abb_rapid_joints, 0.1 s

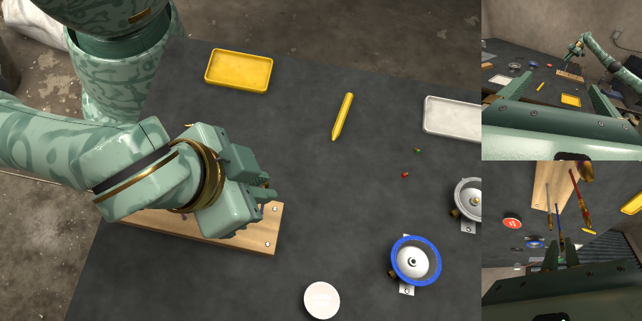R joints 118 21 -66 52 135 -105 -8, 735 -110 139, 16 57 -81, -96 26 0, 14. L joints -48 72 101 141 141 -35 173, 456 259 240, 67 -74 -10, -74 -67 6, 110. Torso joints 103. Camera 861 -238 627, -32 24 -92, 60 80 0
T_ROB_R: MoveAbsJ [118.0,21.5,-65.9,51.7,135.5,-105.1,-8.3], vmax, fine, tool0;
T_ROB_R: g_MoveTo 14.1;
T_ROB_L: MoveAbsJ [-48.2,72.4,101.3,141.1,140.9,-35.3,173.0], vmax, fine, tool0;
T_ROB_L: g_MoveTo 110.0;
Set_torso [103.1];

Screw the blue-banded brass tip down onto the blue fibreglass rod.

T_ROB_R: MoveAbsJ [118.1,21.2,-65.9,51.4,135.5,-105.2,-8.4], vmax, fine, tool0;
T_ROB_L: MoveAbsJ [-48.2,72.4,101.2,141.0,141.0,-35.4,172.7], vmax, fine, tool0;
